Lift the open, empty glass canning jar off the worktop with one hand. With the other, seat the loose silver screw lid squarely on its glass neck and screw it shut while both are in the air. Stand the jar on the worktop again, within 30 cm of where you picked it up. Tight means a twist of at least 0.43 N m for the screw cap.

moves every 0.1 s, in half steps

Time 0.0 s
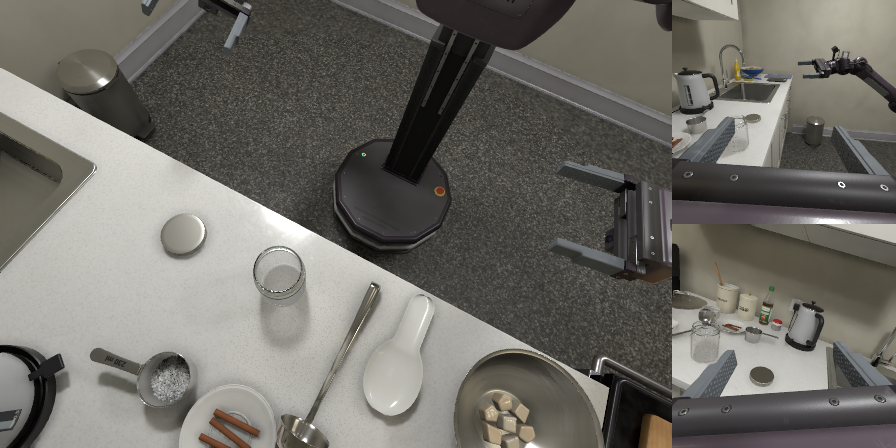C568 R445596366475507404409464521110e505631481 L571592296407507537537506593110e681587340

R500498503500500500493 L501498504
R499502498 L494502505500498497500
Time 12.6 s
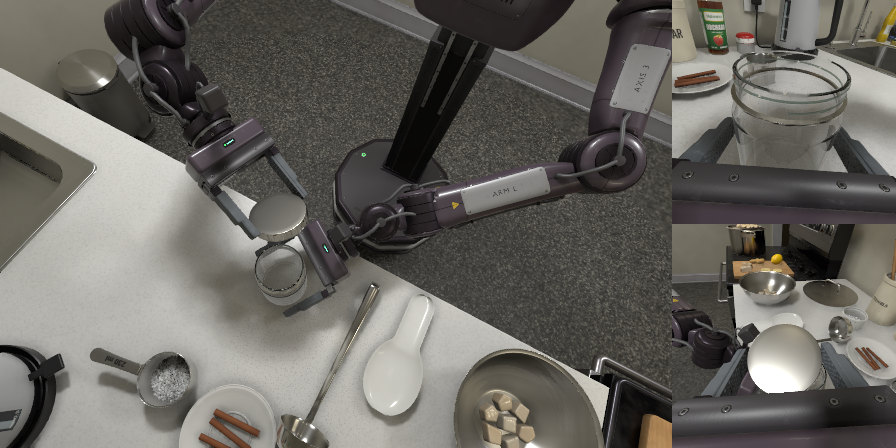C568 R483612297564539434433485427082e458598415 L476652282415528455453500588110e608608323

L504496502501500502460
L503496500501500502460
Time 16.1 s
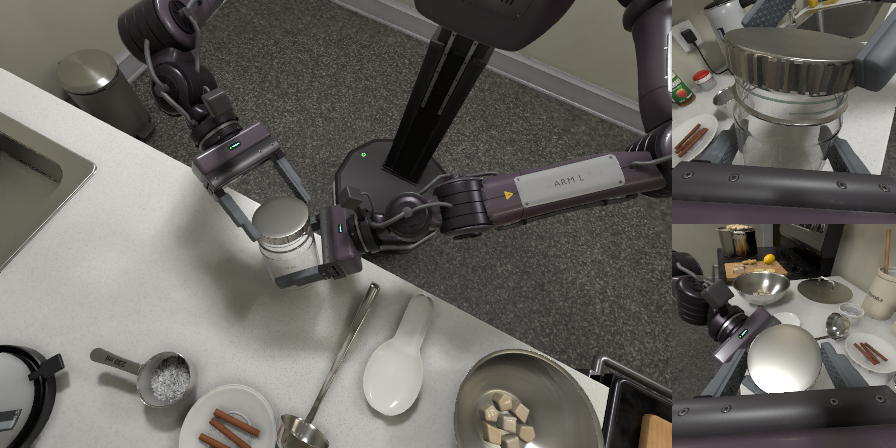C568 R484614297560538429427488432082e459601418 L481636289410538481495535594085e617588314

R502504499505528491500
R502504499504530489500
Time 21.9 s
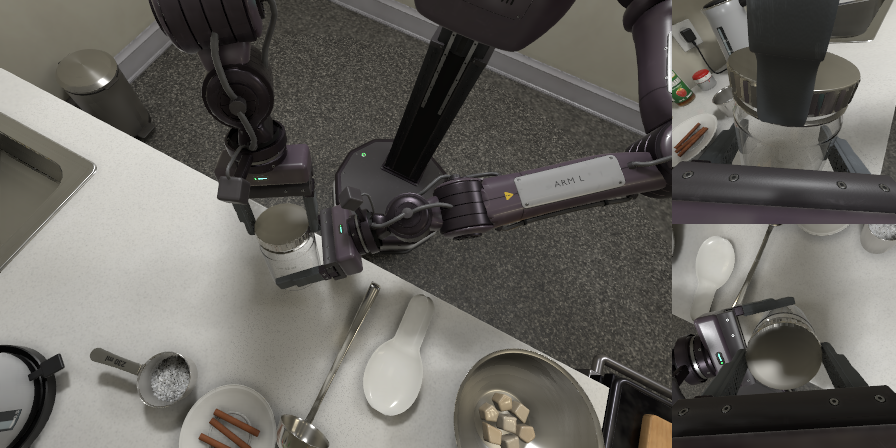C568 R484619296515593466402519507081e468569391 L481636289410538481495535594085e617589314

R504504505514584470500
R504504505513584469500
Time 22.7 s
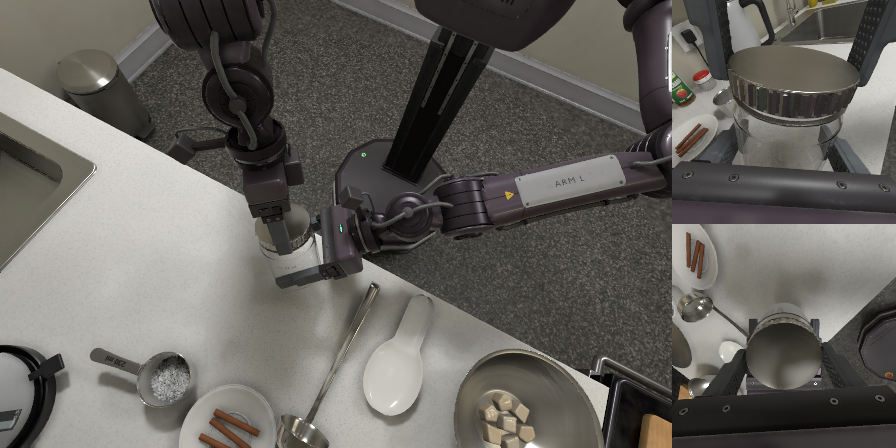C568 R483619296515593466494535593081e467569391 L481636289410538481495535594085e617588314

R504500505513584469500
R505500503514580470500
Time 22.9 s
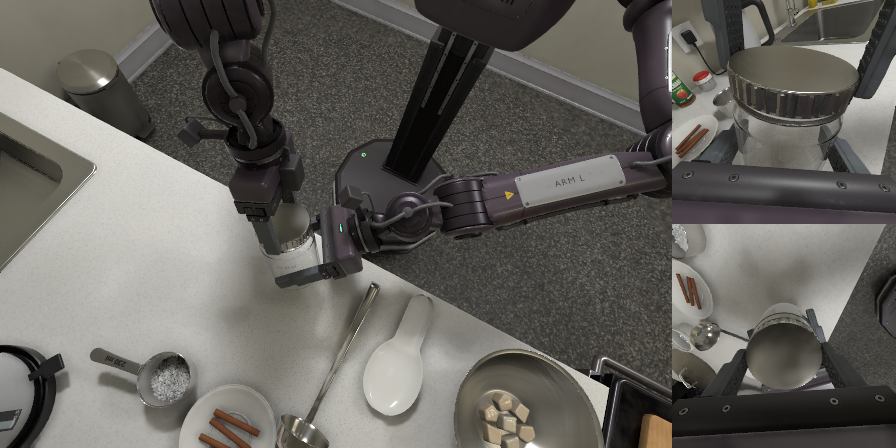C568 R483619296515593466528529592081e467569391 L481636289409538481495535594085e617588314

R505500503513574471500
R505498503511564475500
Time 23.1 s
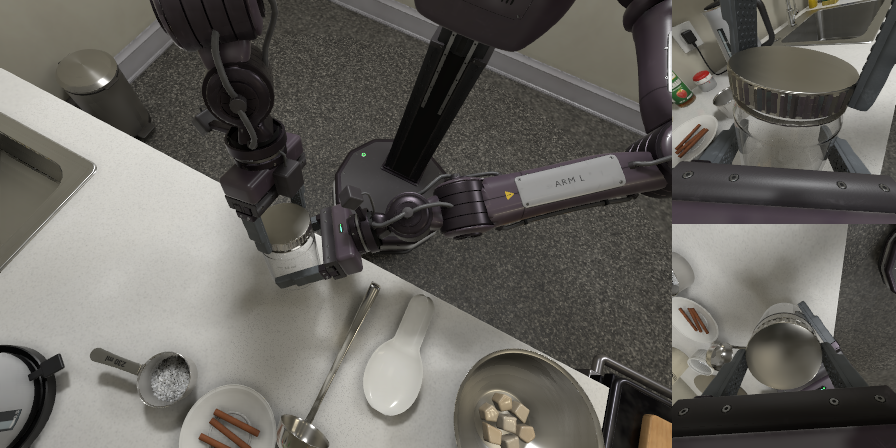C568 R484619296515593466554521582081e467569391 L481636289409538481495535594085e617588314

R504500505509552480500
R503500503507542484500 L501498502
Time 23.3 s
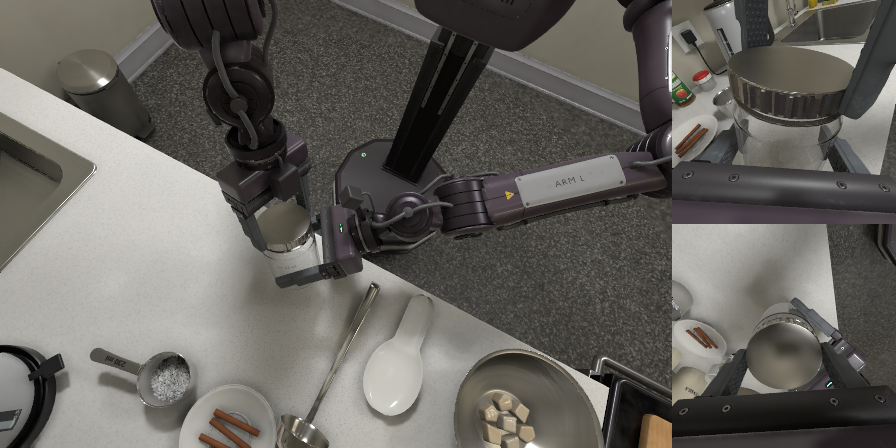C568 R484619296515593466566516573081e467569391 L481636289409538481495535594085e617588314

R503500503505534488500
R504498502505530488500
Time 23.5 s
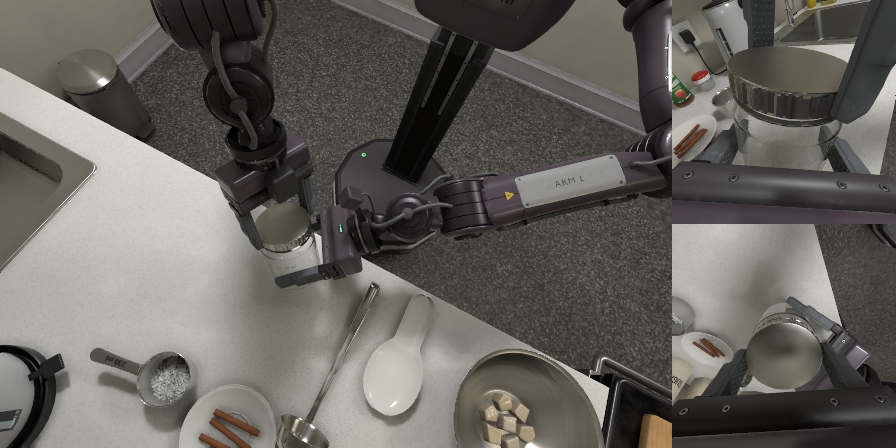C568 R483619296515593466577510563081e467569391 L481636289409538482496535594085e617588314

R504498502505530488500
R504498502505530488500
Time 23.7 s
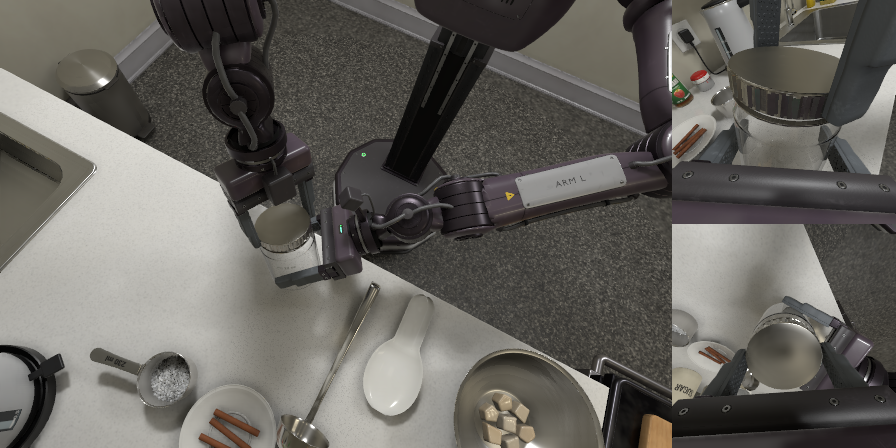C568 R484619296515593467584506554081e467568391 L481636289409539482496534594085e617588314

R504498505504530489500
R503498503502524490500
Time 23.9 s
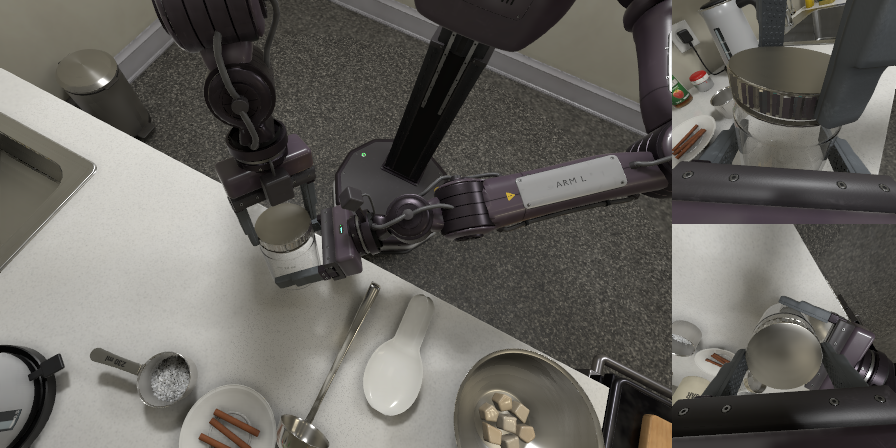C568 R484619296515593466589503546081e467569391 L481636289409539483497534594085e617588314

R503498503504518492500
R503498503502516493500
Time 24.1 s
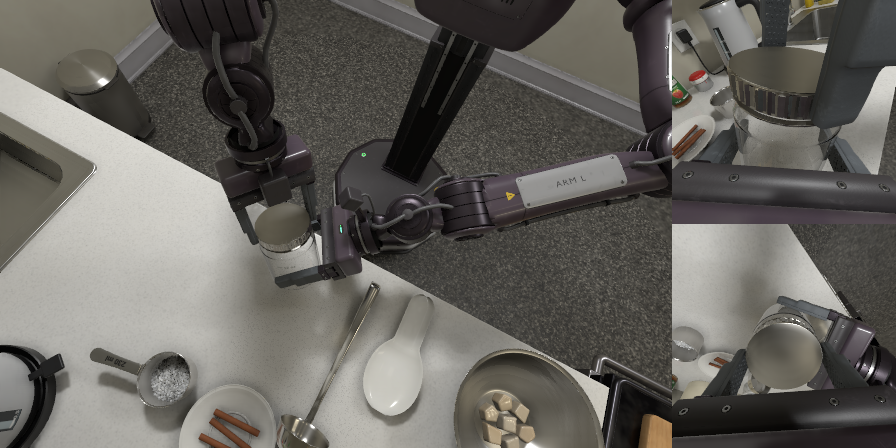C568 R484619296515593466591501542081e467568391 L481636289409539483497534594085e617588314

R504498502502514493500
R504498502502514493500
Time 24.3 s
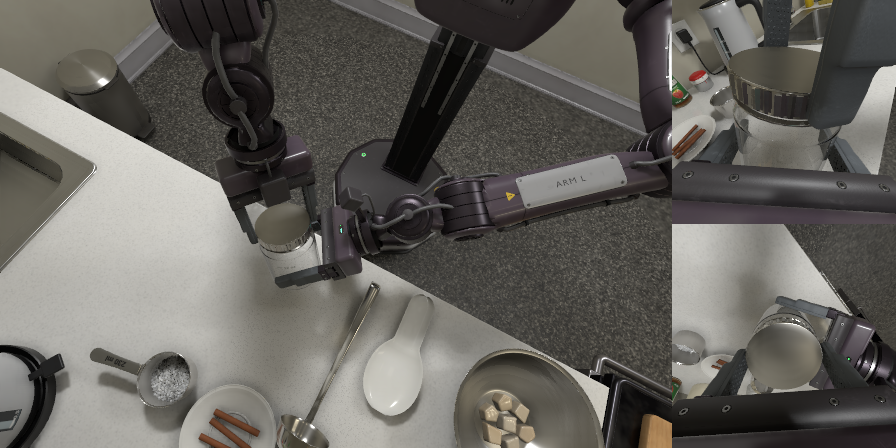C568 R484619296515593466592499539081e467569391 L481636289409539483497534594085e617588314

R504498502502514493500
R503500503502514493500
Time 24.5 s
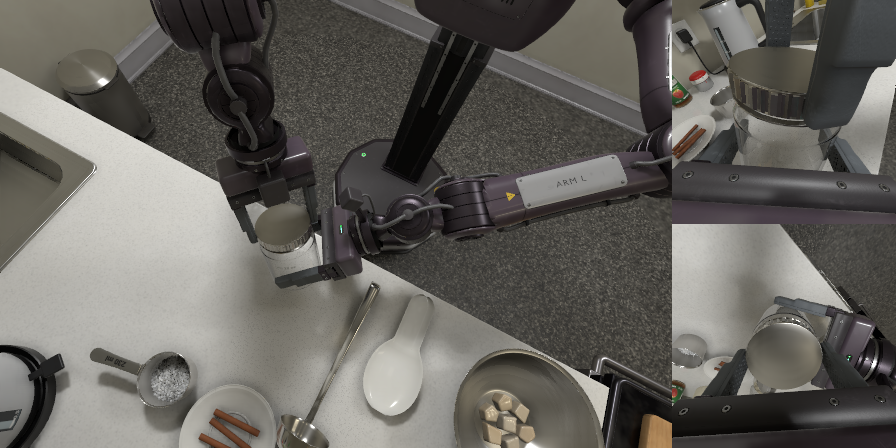C568 R484619296516593466593497536081e467569391 L481636289409539483497534594085e617588314

R503498503502514493500
R503498503502514496500
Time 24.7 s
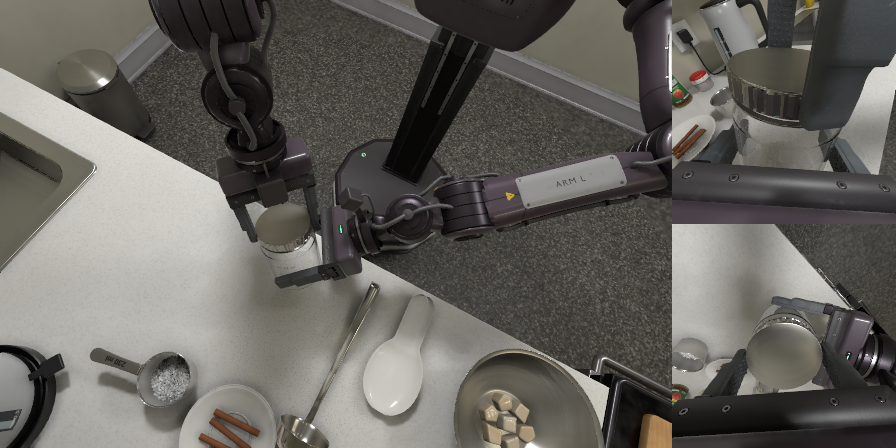C568 R484619296516593467595495532081e467569391 L481636289409539483497534594085e617588314

R503500503502514496500
R501500502502516496500
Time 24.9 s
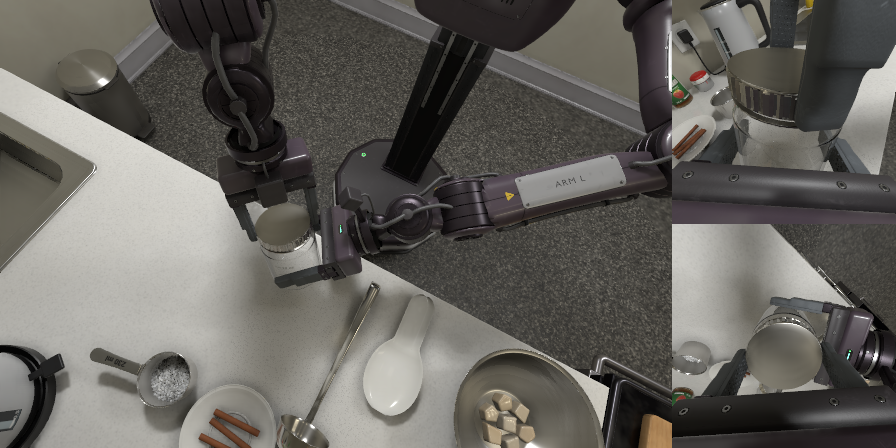C568 R484619296516593466596494528081e467569391 L481636289409539482496535594084e617588314

R503498503502516496500
R503498503502520493500
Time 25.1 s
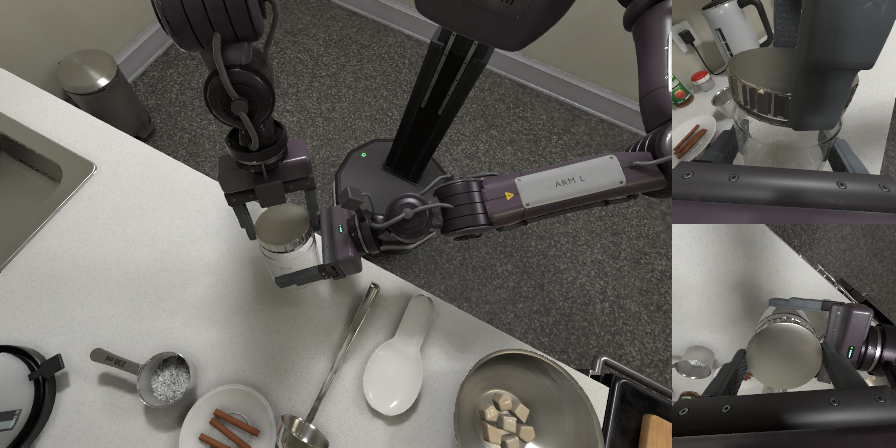C568 R484619296515593466597493522081e467569391 L481636289409538482496535594083e617588314

R503500503504526489500
R503500503505530488500 L501498502498498501490
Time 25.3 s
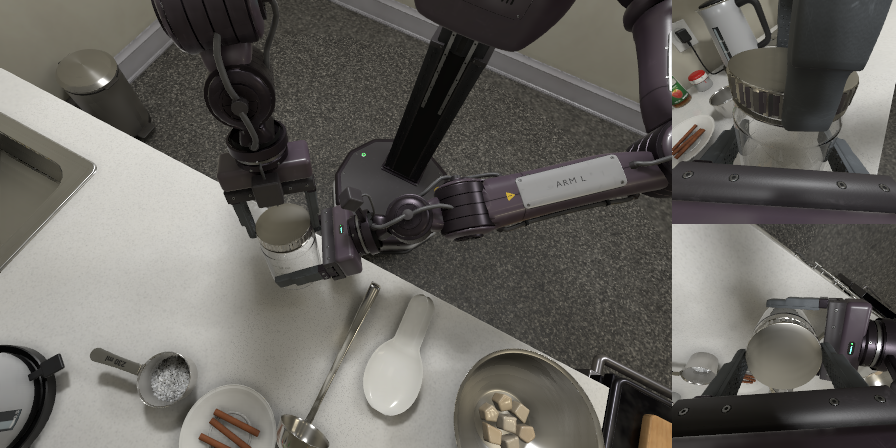C568 R484619296515593467598489515081e467569391 L481636289409539484498534594083e617588314

R501498502505534488500
R503498503498492504500 L504498502500498500500
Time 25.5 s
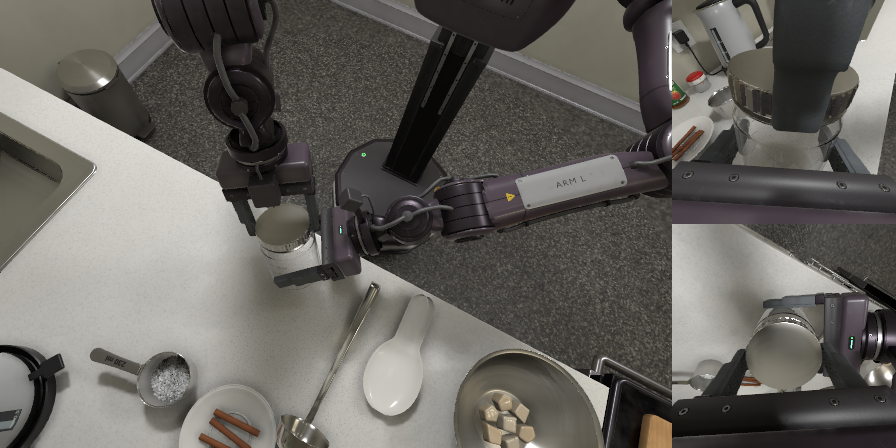C568 R484619296515593467599486508081e467569391 L481636289409539484498534594084e616588314

R503498503
hold
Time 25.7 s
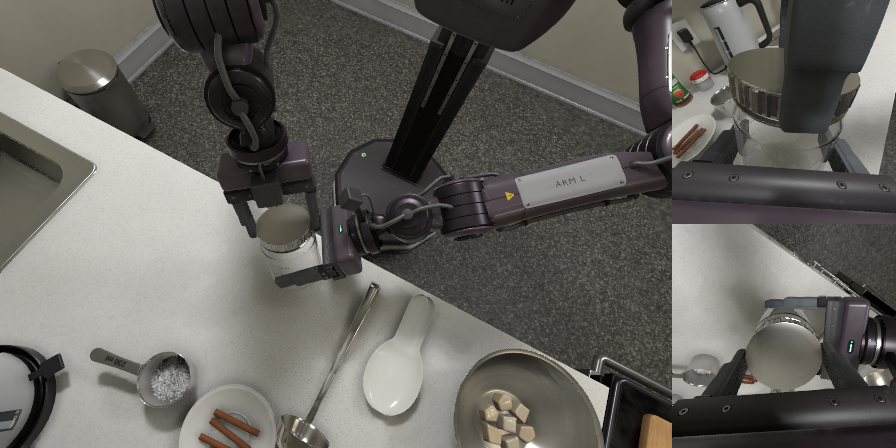C568 R484619296516593467598489515081e467568391 L481636289410539482496534594083e617588314

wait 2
R503498503498496501522
hold
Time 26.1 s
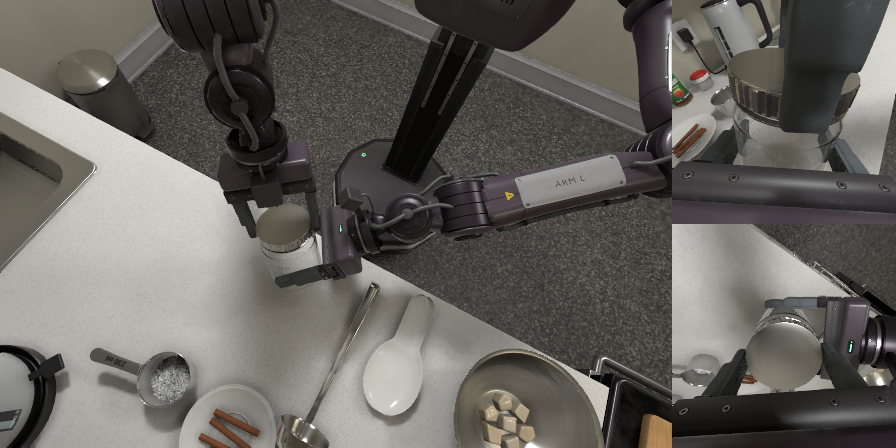C568 R484619296516593467598489515081e467568391 L481636289410539482496534594083e617588314

hold
R503498503500498503500 L503496503
